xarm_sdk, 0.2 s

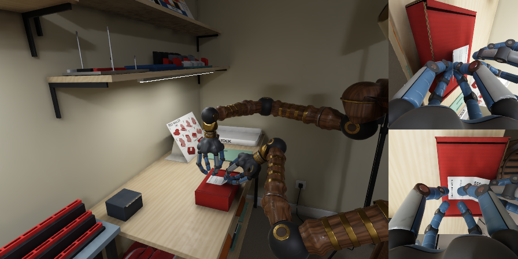R 708 -286 929, 0 0 -100, -47 88 0, 36, tips 0 -27 179, 27 0 179, 0 28 179, -27 0 179. L 623 -263 899, 72 -21 -67, 65 55 53, 2, tips 0 11 178, 11 0 179, 0 -11 178, -11 0 178. Base. Camera 664 695 1439, 12 -95 -29, -99 -11 -4
right.set_servo_cartesian([708.2, -286.4, 929.2, -180.0, -0.3, -151.7])
right.set_gripper_position(155)
right.move_thumb(0.0, -27.4, 178.9)
right.move_index(27.0, -0.3, 179.0)
right.move_middle(-0.3, 27.9, 178.6)
right.move_ring(-27.5, -0.2, 178.8)
left.set_servo_cartesian([623.5, -263.3, 899.1, 141.4, 31.7, 107.3])
left.set_gripper_position(8)
left.move_thumb(0.0, 10.6, 178.1)
left.move_index(11.2, -0.1, 178.7)
left.move_middle(0.2, -10.8, 178.1)
left.move_ring(-10.6, 0.1, 178.2)
base.move(0.0, 0.0, 0.0)

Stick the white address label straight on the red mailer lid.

right.set_servo_cartesian([708.5, -286.0, 927.0, -180.0, -0.2, -151.7])
right.set_gripper_position(156)
right.move_thumb(0.0, -28.1, 179.3)
right.move_index(27.3, -0.3, 179.2)
right.move_middle(-0.3, 27.3, 179.0)
right.move_ring(-27.8, -0.2, 178.9)
left.set_servo_cartesian([624.3, -263.4, 898.9, 142.1, 31.7, 107.7])
left.set_gripper_position(0)
left.move_thumb(0.0, 1.8, 172.9)
left.move_index(1.2, -0.1, 172.7)
left.move_middle(0.3, 4.1, 169.1)
left.move_ring(4.4, 0.1, 169.2)
